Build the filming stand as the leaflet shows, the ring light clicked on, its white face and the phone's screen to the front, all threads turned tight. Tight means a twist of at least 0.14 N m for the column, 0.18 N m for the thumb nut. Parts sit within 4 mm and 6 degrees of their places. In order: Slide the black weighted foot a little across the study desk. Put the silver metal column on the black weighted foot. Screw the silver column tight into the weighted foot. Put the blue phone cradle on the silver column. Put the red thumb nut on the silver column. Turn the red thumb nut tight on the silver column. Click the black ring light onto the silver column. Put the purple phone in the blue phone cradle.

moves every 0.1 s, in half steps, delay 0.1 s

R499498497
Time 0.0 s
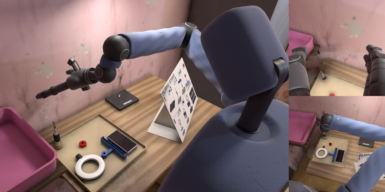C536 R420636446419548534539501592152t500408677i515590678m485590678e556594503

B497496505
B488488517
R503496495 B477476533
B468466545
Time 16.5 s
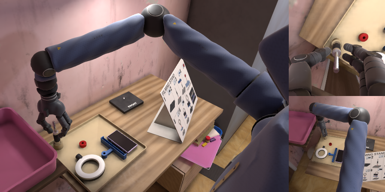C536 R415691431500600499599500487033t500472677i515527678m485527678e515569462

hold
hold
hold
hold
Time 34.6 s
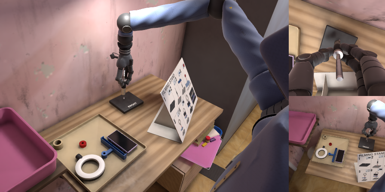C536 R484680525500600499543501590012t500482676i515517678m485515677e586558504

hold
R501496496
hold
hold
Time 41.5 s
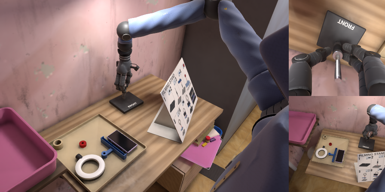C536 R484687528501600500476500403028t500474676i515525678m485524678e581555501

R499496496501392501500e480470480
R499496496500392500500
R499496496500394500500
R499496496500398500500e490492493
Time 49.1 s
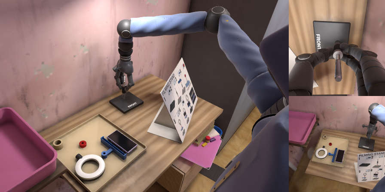C536 R485687527501600499430501571013t500481676i515517678m485516678e589575510

R500496497500490500500t500499500i500501500m500501500e493488496
R500496497500480500500t500498500i500502500m500503500e494494497
R500496497500452500500t500497500i500503500m500504500
R500496497500424500500t500496500i500505500m500506500
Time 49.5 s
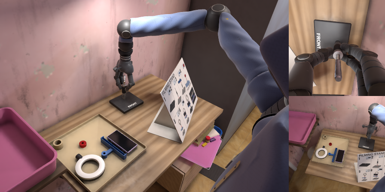C536 R485687527501600499422501563017t500479676i515519678m485518678e588572509

R500496497500406500500t500495500m500507500e489480491
R501496499500402500500t500497500m500505500
R501496499500400500500i500502500m500502500e486476488
R500496500500396500500
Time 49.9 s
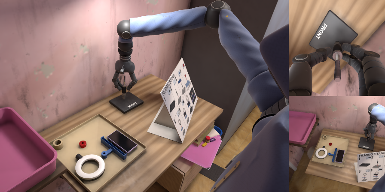C536 R484687527501600499400501501027t500474676i515523678m485525678e586567507

R500496500500394500500
R499496499500396500500e482476487
R501498499500396500500
R499496499500396500500e480470483
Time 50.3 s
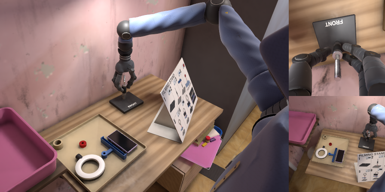C536 R484687527501600499427501432027t500474676i515524678m485524678e584561504

R499496499500396500500
R499496499501396499500
R500496497500396500500e480474483
R499496496500392500500
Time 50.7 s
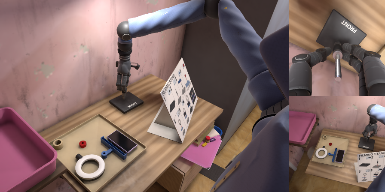C536 R484687527502600500494500400027t500474676i515524678m485524678e581554500

R499496496500392500500
R499498496500394500500
R499496499500398500500
R500496497500398500500e492494494
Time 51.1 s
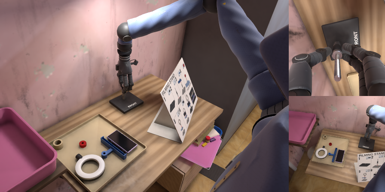C536 R484687527501600501565499424027t500474676i515524678m485524678e577547496

R500496494500400500500e500506503
R501496496500400500500e501510504
R500496497500402500500e497508503
R499496496500400500500e497508503
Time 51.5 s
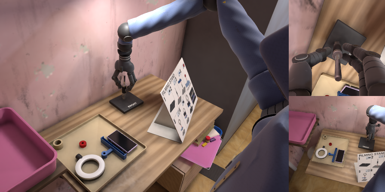C536 R484687527501600501599499487027t500474676i515524678m485524678e578547496

R500496494500400500500e499508504
R503498494500400500500e497508503
R501496496499402499500e497508503
R501496496499400499500e494508503
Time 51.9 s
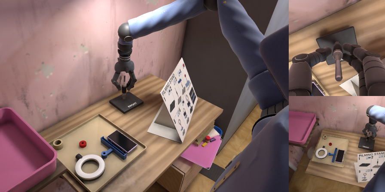C536 R484687527500600501583500556027t500474676i515524678m485524678e578547496

R501496496500402500500e500516508
R501498496500410500500e512536521
R503498497500432500500e515546527
R501498499500464500500
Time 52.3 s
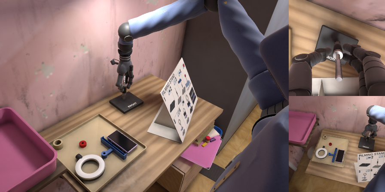C536 R484687526500600500530500595027t500474676i515524678m485524678e581552499

R500496497500488500500
hold
hold
Rt500505500i500495500m500495500
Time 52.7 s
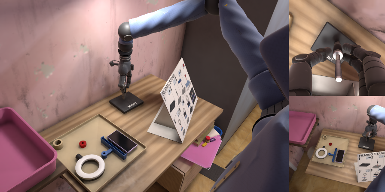C536 R484687526500600500520500598027t500474676i515524678m485524678e581552500

hold
Rm500495500
Rt500505500i500495500m500495500
Rt500500501i500495500m500495500
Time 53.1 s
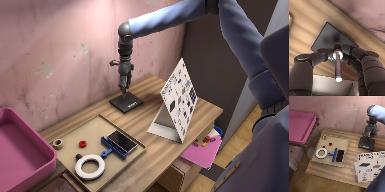C536 R484687526500600500521500598018t500479677i515520678m485520678e581552500

Rt500499500i500495500m500495500
Rt500504499i500498499m500498499
Rt500509497i500496498m500496498
Rt500514495i500493497m500493497
Ri500492497m500492497
